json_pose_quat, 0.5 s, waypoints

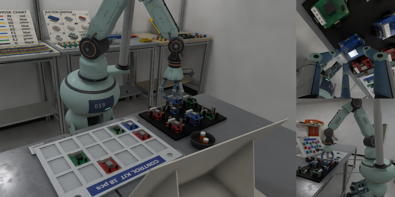R 308 249 73, 0 1 -100, 55 -84 0, 48, tips 0 -27 147, 35 20 147, -26 15 147. Base. Camera 1119 -484 528, -74 54 -40, 57 82 5
{"arm": {"position": [0.308, 0.249, 0.073], "rotation": [0.003, -0.959, -0.284, -0.002], "gripper": 0.048, "thumb": [0.000, -0.027, 0.147], "index": [0.035, 0.020, 0.147], "middle": [-0.026, 0.015, 0.147]}, "base": [0.000, 0.000, 0.000]}

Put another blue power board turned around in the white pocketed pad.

{"arm": {"position": [0.316, 0.226, 0.075], "rotation": [0.003, -0.928, -0.372, -0.002], "gripper": 0.034, "thumb": [0.000, -0.024, 0.146], "index": [0.032, 0.019, 0.146], "middle": [-0.023, 0.012, 0.146]}}
